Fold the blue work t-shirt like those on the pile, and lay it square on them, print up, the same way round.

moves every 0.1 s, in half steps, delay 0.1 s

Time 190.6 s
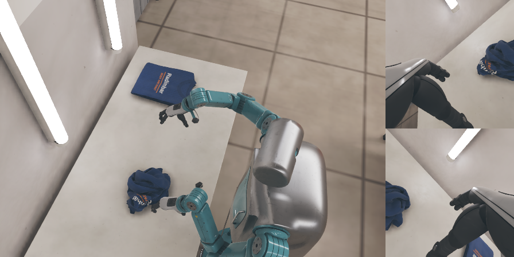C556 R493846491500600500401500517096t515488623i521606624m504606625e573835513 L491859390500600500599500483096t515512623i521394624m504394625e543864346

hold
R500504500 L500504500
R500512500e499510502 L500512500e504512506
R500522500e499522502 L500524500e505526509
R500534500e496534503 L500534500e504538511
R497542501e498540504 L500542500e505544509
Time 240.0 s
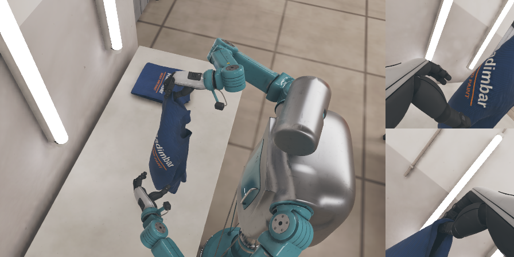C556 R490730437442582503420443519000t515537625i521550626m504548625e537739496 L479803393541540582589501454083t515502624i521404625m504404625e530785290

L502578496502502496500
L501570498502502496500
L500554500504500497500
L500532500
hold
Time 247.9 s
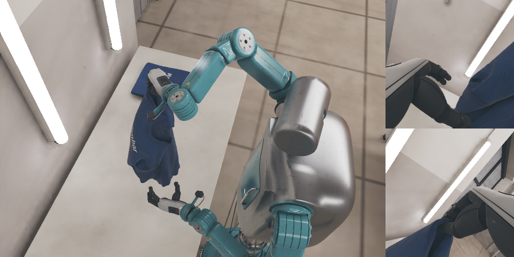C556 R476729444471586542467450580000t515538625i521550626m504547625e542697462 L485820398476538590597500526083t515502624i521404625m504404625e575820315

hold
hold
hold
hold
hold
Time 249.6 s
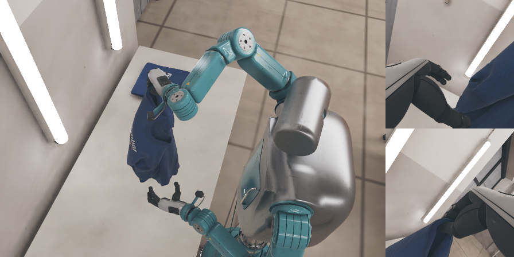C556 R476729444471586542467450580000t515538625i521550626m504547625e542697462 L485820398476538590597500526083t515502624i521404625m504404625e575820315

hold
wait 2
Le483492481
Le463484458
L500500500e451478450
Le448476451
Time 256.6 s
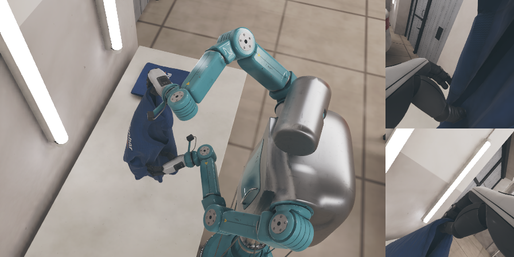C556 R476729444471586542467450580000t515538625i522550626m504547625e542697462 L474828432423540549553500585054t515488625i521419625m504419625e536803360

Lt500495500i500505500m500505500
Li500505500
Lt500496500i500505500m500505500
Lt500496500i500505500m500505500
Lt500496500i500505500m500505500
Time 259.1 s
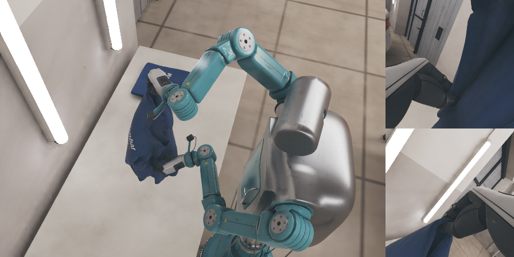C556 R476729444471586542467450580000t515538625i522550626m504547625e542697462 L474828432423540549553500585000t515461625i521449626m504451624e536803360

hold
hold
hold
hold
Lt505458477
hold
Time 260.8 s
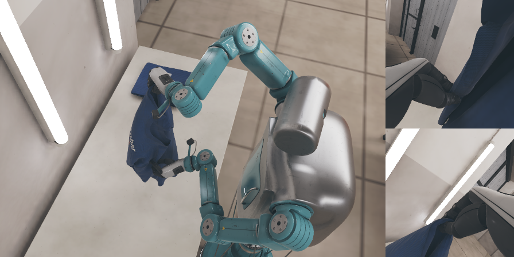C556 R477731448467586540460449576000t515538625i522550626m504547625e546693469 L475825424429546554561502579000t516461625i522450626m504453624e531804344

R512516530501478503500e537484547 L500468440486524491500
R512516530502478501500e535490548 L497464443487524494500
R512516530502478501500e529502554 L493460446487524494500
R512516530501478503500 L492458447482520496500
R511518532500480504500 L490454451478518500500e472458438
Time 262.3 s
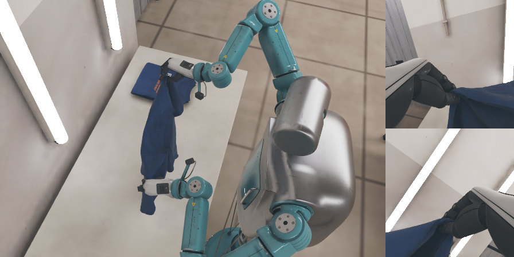C556 R484746469442580515431442542000t515538625i522550625m504547625e571710512 L471786386456578544589534529000t515461625i522450626m504453624e515772300

R506526516500484504500 L498446481479510516500
R506528514498484504500e528552534 L497448483478508518500
R507530512498486504500e526558533 L498448486478508518500
R505530513498486504500e528558529 L499448488479508516500
R504530511500484504500 L501448489479508516500
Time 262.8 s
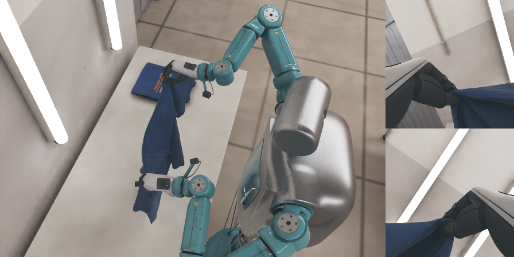C556 R486754473437578506428439533000t514538625i522549625m504547625e579724521 L470772381447578533584552513000t515461625i522450626m504453624e513763297

R503530508500484504500 L500448491479508516500
R502528505498488504500 L500458496482508514500
R503522504499490502500 L500468500487506509500
L500482500493504505500
R500504500
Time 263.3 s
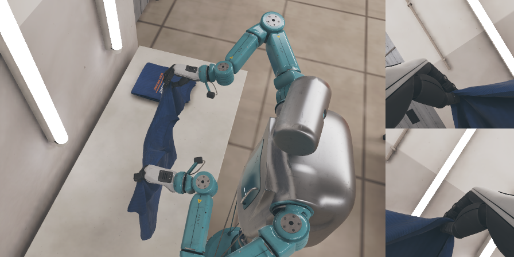C556 R486761474435576498426437524000t514538625i522549625m504547625e584732524 L470761380439576524578563499000t515461625i522450626m504453624e512757296

hold
hold
hold
hold
hold
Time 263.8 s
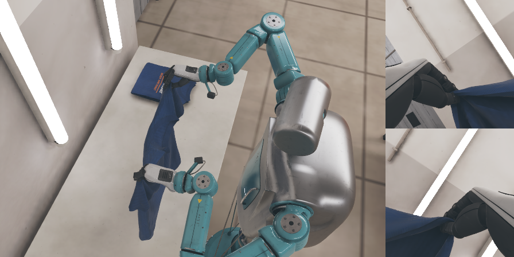C556 R486761474435576498426437524000t514539625i522549625m504547625e584732524 L470761380439576524577563498000t515461625i522450626m504453624e512757296

R500498500
hold
hold
hold
hold
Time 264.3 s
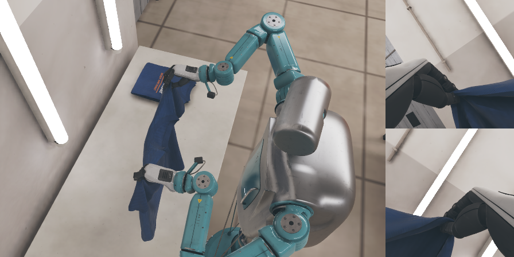C556 R486761474435576498426437524000t514539625i522549625m504547625e584732524 L470761380439576524578563498000t515461625i522450626m504453624e512757296

hold
hold
hold
hold
hold
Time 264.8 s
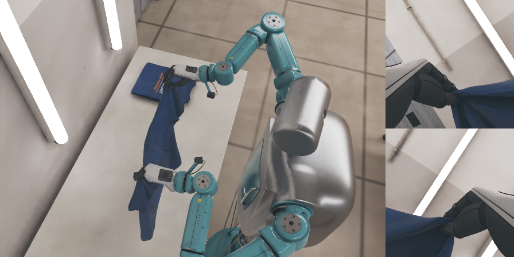C556 R486761474435576498426437524000t514539625i522549625m504547625e584732524 L470761380439576524578563498000t515461625i522450626m504453624e512757296

hold
hold
hold
hold
hold
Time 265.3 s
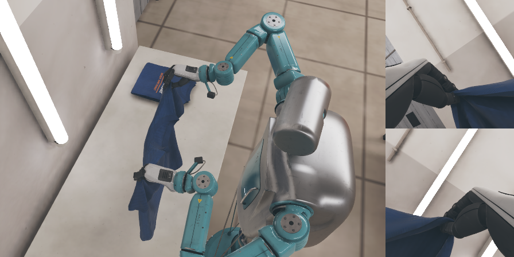C556 R486761474435576498426437524000t514539625i522549625m504547625e584732524 L470761380439576524578563498000t515461625i522450626m504453624e512757296

hold
hold
hold
hold
hold
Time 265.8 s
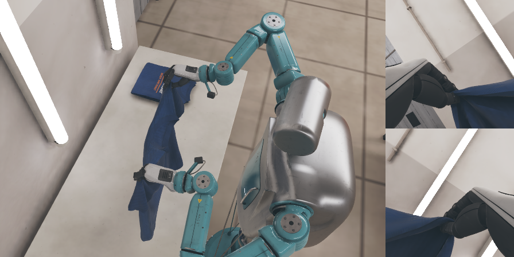C556 R486761474435576498426437524000t514539625i522549625m504547625e584732524 L470761380439576524578563498000t515461625i522450626m504453624e512757296

hold
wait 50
B499500500
B493497499
B483494496
B472490494
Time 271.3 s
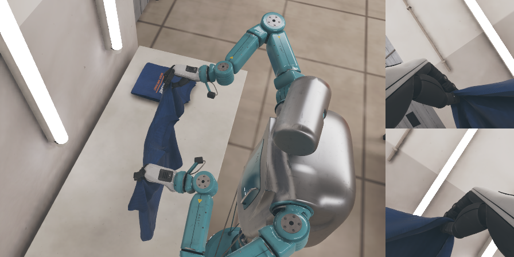C556 R487761475435576498426437524000t514539625i522549625m504547625e586732525 L470761380439576524578563498000t515461625i522450626m504453624e514757296

B462487492
B454484490
B448482489
B444480488
B441479487
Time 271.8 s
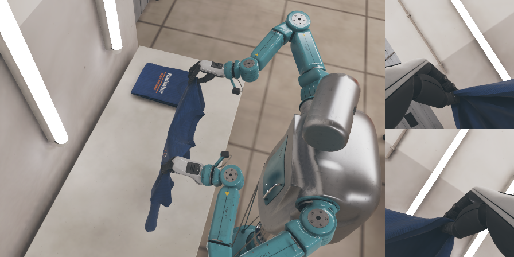C556 R517761483435576500427437527000t514539625i522549625m504547625e621732529 L496761389440576526577563495000t515461625i522450626m504453624e539757304

B439479487
B439479488
B442480488
B448482489
B454484490
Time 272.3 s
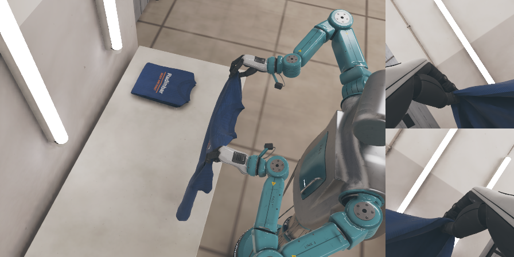C556 R553760491435576503428437530000t514539625i522549625m504547625e655732533 L529760398441575529577563492000t515461625i522450626m504453624e564757311

B462486491
B471489493
B480493496
B490497498
hold
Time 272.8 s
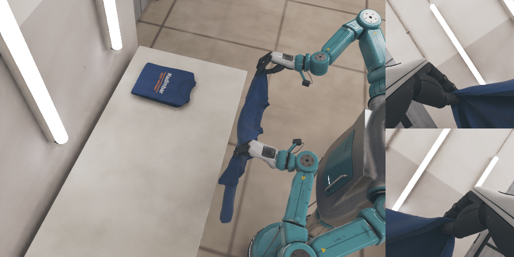C556 R578760496435576505429437532000t514539625i522549625m504547625e680732534 L550760403442575531577563489000t515461625i522450626m504453624e583757315

hold
hold
hold
hold
hold
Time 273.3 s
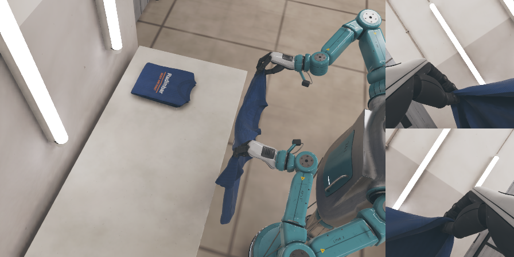C556 R577761496435576505429437532000t514539625i522549625m504547625e680732534 L549761403442576531577563489000t515461625i522450626m504453624e582757315

hold
hold
hold
hold
hold
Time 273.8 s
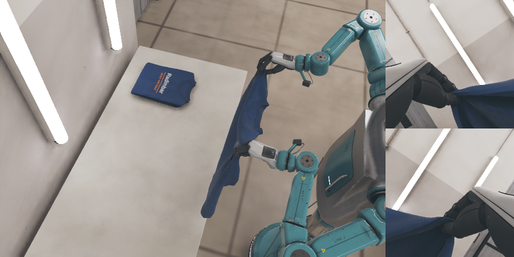C556 R577761495435576505429437532000t514539625i522549625m504547625e680732534 L549761403442576531577563489000t515461625i522450626m504453624e582757315

hold
R500504500 L498504499
R500512500e500512500 L500512500e500512500
R500522500e500524500 L500522500e500524500
R500530500e500534500 L502532501e499534502
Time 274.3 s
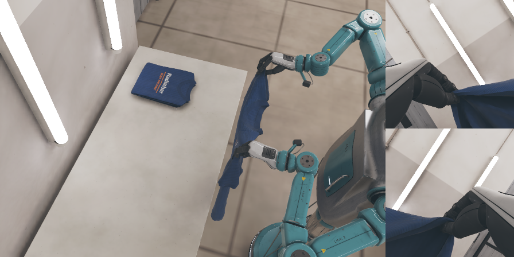C556 R577763495435576505429437532000t514539625i522549625m504547625e680735534 L549763403442576531577563489000t515461625i522450626m504453624e582760315

R500538500e500538500 L500540500e500538500
R500548500e499542502 L500548500e500544500
R500550500e497544501 L500548500e501546498
R500542500e500540500 L500540500e500540500
R500540500e500540500 L500540500e498540499
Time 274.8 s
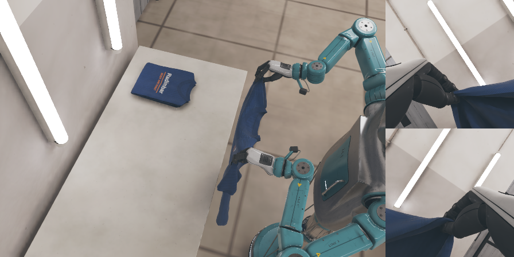C556 R577774495435576505429437532000t514539625i522549625m504547625e679746534 L549774403442576531577563489000t515461625i522450626m504453624e582771315

R500544500e500544500 L500546500e498544499
R500544500e499548502 L500546500e498546499
R500540500e499544502 L500540500e497542501
R500542500e500542500 L500540500e497542501
R500544500e499544502 L500544500e497544501
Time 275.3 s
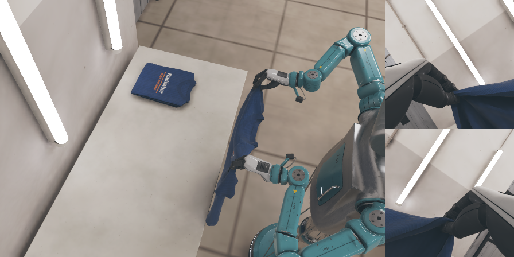C556 R577786496435576505429437532000t514539625i522549625m504547625e679758534 L549786403442576531577563489000t515461625i522450626m504453624e582783315

R500544500e499544502 L500544500e498546499
R500538500e499540502 L500538500e497540501
R500538500e499540502 L500538500e497538501
R500538500e499540502 L500538500e497538501
R500536500e499538502 L500538500e497538501
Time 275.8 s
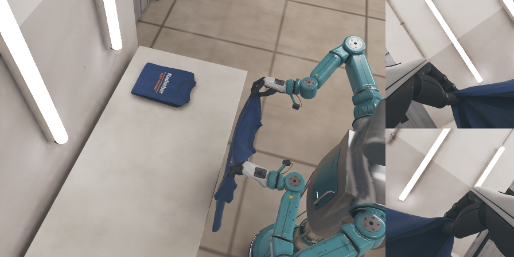C556 R577797496435576505429437532000t514539625i522549625m504547625e679769535 L549797403442576531577563489000t515461625i522450626m504453624e581794315

R500534500e500536500 L500536500e497536501
R500534500e500538500 L501534498e496536500
R500542500e499544502 L501540498e496542500
R500544500e499546502 L500544500e495546502
R500544500e499548502 L500542500e495546502
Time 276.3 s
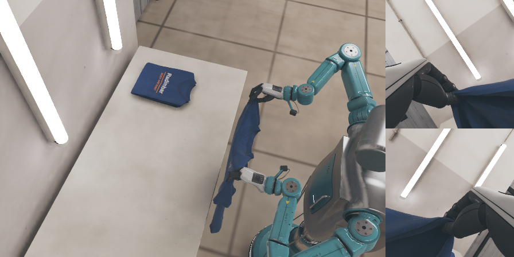C556 R577808495435576505429437532000t514539625i522549625m504547625e679780535 L549808403442576531577563489000t515461625i522450626m504453624e580805316

R500544500e499548502 L500542500e495546502
R502542501e499548502 L500542500e494544504
R502534501e501544503 L500534500e492540503
R500524500e501536503 L500524500e494532504
R501514498e499522502 L500514500e495518502
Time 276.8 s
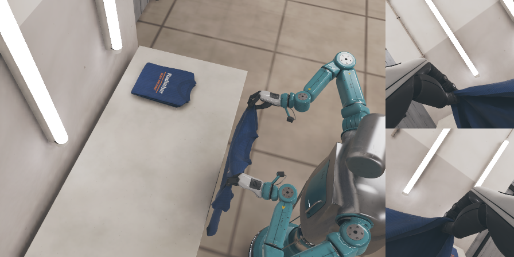C556 R577818496435576505429437532000t514539625i522549625m504547625e679792536 L549818403442576531577563489000t515461625i522450626m504453624e579816316

L503506499
L503502499
hold
hold
hold
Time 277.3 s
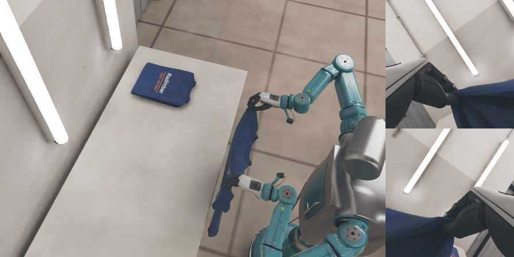C556 R577819495435576505429437532000t514539625i522549625m504547625e679793536 L550819403442575531577563489000t515461625i522450626m504453624e578817316

hold
hold
Ri496473485
hold
hold
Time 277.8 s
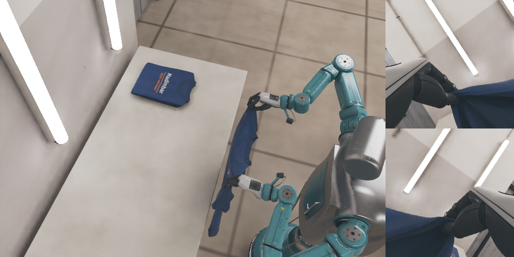C556 R577819495435576505429437532000t514539625i521549625m504547625e679793536 L549820403442576531577563489000t515461625i522450626m504453624e578817316

hold
hold
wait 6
R499516502 L500518500
R499536502 L498536499498500499500
R495554502501500498500 L496552500
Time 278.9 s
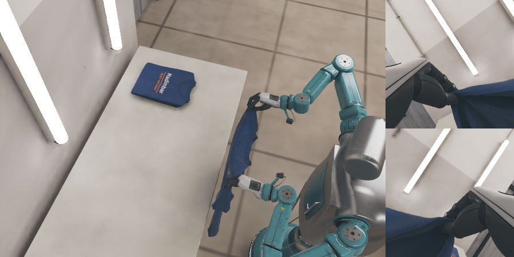C556 R577821495435576505429437532000t514538625i521549625m504547625e678793536 L549821403442576531577563489000t515461625i522450626m504453624e578818316

R492562503 L490560502498500499500
R487566505502498496500 L488566503498500499500
R484564506 L486564502496500498500e511524492
R480560508501500498500e476528499 L483560503e510518494
R480558508501500498500e476532499 L479558503498500499500e509520495
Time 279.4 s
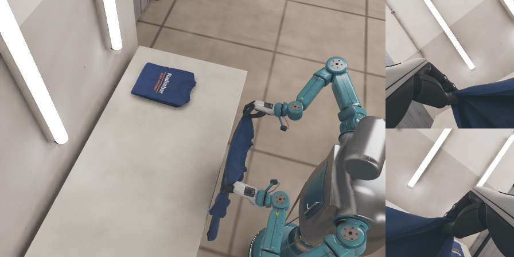C556 R573838497437577506428438531000t514539625i521549625m504547625e672800536 L546838403443577529578562488000t515461625i522450626m504453624e582827314

R478556509501500498500 L478556505e508520497
R476552508503500499500 L476552504498500499500
R473550509 L473550505
R470550512501500503500 L469550505499500502500
R462548515502500505500 L463548509502500505500
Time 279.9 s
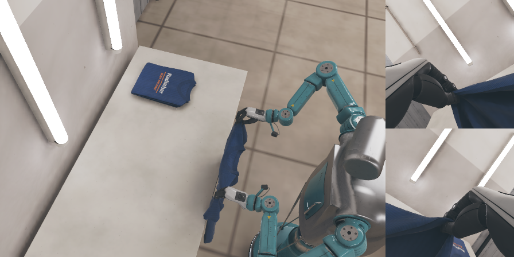C556 R567853499437578507427439530000t514539625i521549625m504547625e664805535 L540853405443578528578561487000t515461625i522450626m504453624e584832315

R455546514502500505500 L455548511501500507500
R452542517502500505500 L449544513502500505500
R449536518502502505500e454516485 L447534512502500505500e495510520
R447526517502502505500e455512483 L447526512502500505500e491504522
R447518517502500505500e460512483 L447518514502500505500e492504525
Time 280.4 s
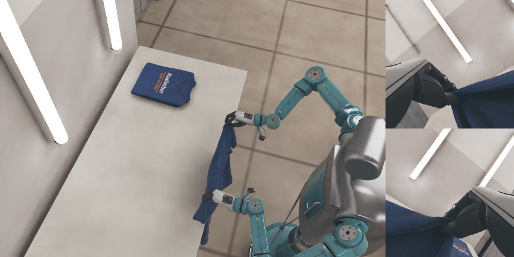C556 R554864504434574508431435530000t514538625i521549625m504547625e652810531 L526864408439574528575566488000t515461625i522450626m504453624e583836319

R447516519502500505500e462514482 L444514515502500505500e493506528
R444514520502502505500e461514479 L443512517502500505500e491504531
R440510518e459514478 L441512516e491502533
R441508516501500503500e462514477 L439508515501498503500e490502535
R450506516501500503500e468512480 L449504513503498504500e491502531
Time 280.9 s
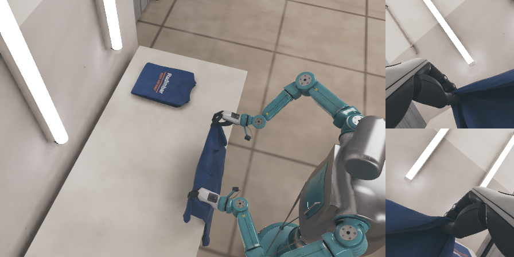C556 R538868508431572509433432529000t514538625i521549625m504547625e642814525 L511868412436572529572568489000t515461625i522450626m504453624e581837328

R463502513501502503500e473508482 L463502511501500503500
R480498506501502503500 L480500506
hold
hold
hold
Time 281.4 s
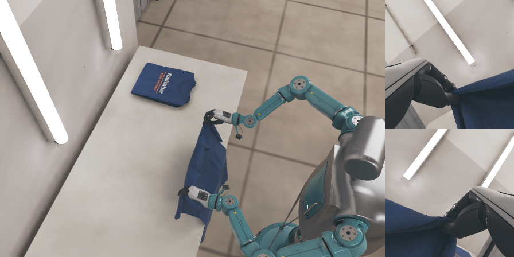C556 R531868510430570510435430529000t514538625i521549625m504547625e638815523 L504869414435571529571569490000t515461625i522450626m504453624e580837331

L500500500
hold
hold
R499498502 L500498500
Re503504504 Le498506499
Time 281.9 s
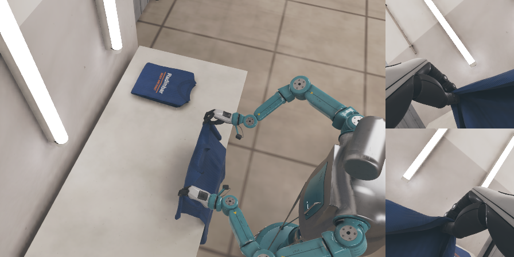C556 R531868510430570510435430529000t514538625i521549625m504547625e639815523 L504869414435571529571569490000t515461625i522450626m504453624e580837331

R500498500e504508506 Le495510496
Re505508509 Le494514495
Re505508509 L500496500501500503500e492514494
Re505510509 Le490516493
Re506512512 L500498500500500500500e490518493
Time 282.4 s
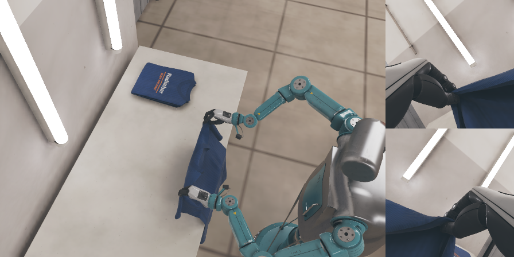C556 R531868510430570510435430529000t514538625i521549625m504547625e639818525 L504868414435570529571570490000t515461625i522450626m504453624e578841330

R500498500e506514512 Le488520492
Re507516512 Le488520492
Re507518512 Le488522492
Re507518512 Le487522494
R500498500e506518512 Le487524494
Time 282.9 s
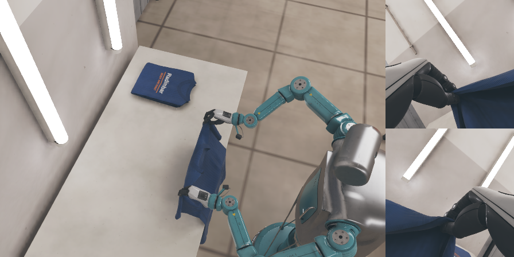C556 R531868510430570510435430529000t514538625i521549625m504547625e641822528 L504868414435570529571570490000t515461625i522450626m504453624e575847328

Re506518512 Le487524494
Re506520510 Le487524494
Re506520510 Le487522496
Re506520510 Le487522496
Re505520509 Le487522496
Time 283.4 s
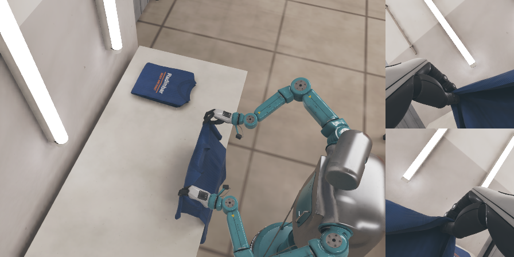C556 R531868510430570510435430529000t514538625i521549625m504547625e642828531 L504868414435570529571570490000t515461625i522450626m504453624e572853326

R500500500e505522509 Le486524498
Re505522509 Le486524498
Re505522509 L500500500e486524498
R500500500e503522508 Le485522499
R500502500e504518506 Le487518498
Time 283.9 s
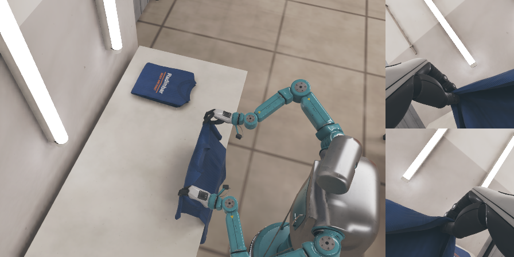C556 R531868510430570510435430529000t514538625i521549625m504547625e643834533 L504868414435570529571570490000t515461625i522450626m504453624e568859326

Re502514505 L500500500e491514500
R500500500 Le494510499
L500502500
hold
hold
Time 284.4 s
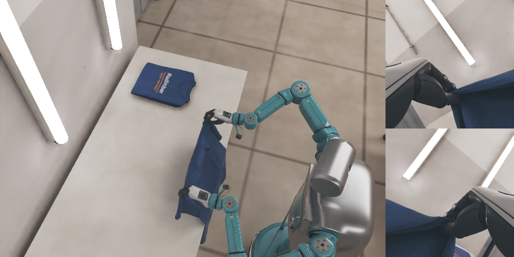C556 R531868510430570510435430529000t514538625i521549625m504547625e644836534 L504868414435570529571570490000t515461625i522450626m504453624e566862326

hold
hold
hold
hold
hold
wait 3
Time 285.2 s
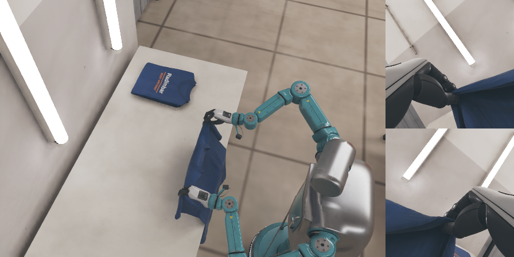C556 R531868510430570510435430529000t514538625i521549625m504547625e644836534 L504869414435570529571570490000t515461625i522450626m504453624e566862326

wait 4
R489512504 L490510502
R477524507501500503500 L478524505499500502500
R466536510 L467538509501500503500
R461544512501500503500 L459542511
R459548511500500504500 L459546511501500503500
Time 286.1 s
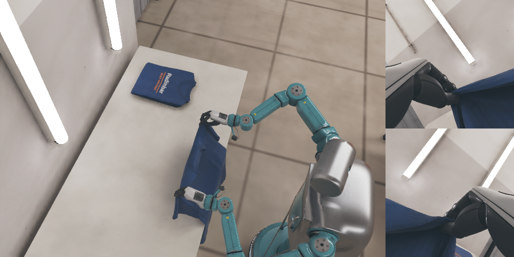C556 R525875512429569510436429529000t514538625i521549625m504547625e638840532 L497876416434569529570571490000t515461625i522450626m504453624e566866329

R460550514500500504500 L459548511500500504500
R460550514501500503500e464528483 L462552510500500504500
R461550512501500503500e463528480 L462550510e499522526
R462550510501500503500e464534478 L462552510501498503500e500518529
R463550511e467538477 L463550511
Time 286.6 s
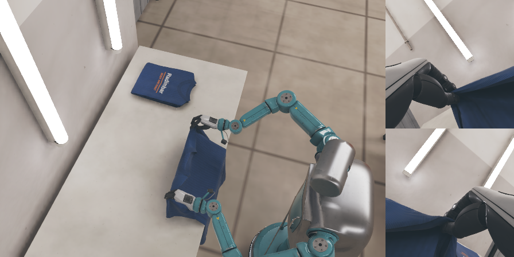C556 R514889516427567511438427529000t514538625i521549625m504547625e628849527 L486889419432567529568573491000t515461625i522450626m504453624e566872336

R466554510e466540475 L464554509
R468554511501502503500e469540472 L465554508502500501500
R473544509 L472544507
R481532507 L482534505
R489518504 L490518502
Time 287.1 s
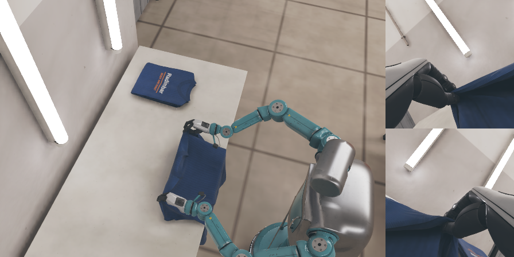C556 R506901518426566511439427529000t514538625i521549625m504547625e621859520 L478902421431567529567573492000t515461625i522450626m504453624e567877344

L496506500
hold
hold
hold
hold
B503500500
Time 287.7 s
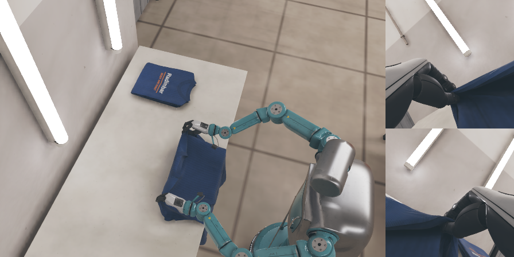C556 R506902518426566511439426529000t514538625i521549625m504547625e621859520 L478902421431567529567573492000t515461625i522450626m504453624e567878345

B512500500
B524500500
B536500500
B546500500
B553500500
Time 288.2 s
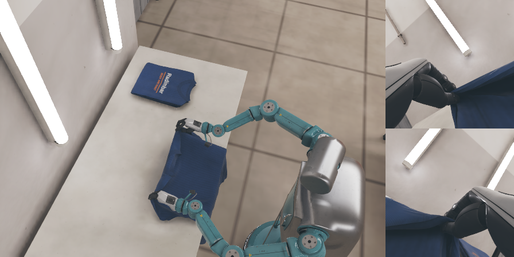C556 R491902522426566511439426529000t514538625i521549625m504547625e606859524 L463902425431566529567573492000t515461625i522450626m504453624e553878349

B559500500
B563500500
B564500500
B562500500
B558500500
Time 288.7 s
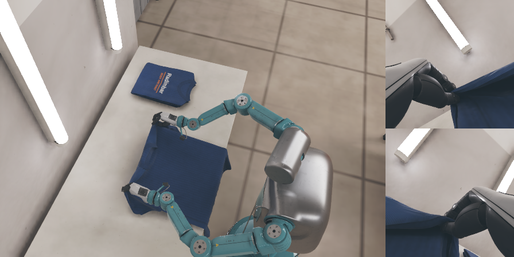C556 R458902532426566511439427529000t514538625i521549625m504547625e573859534 L430902435431567529568573492000t515461625i522450626m504453624e520878359

B553500500
B546500500
B536500500
B525500500
B514500500
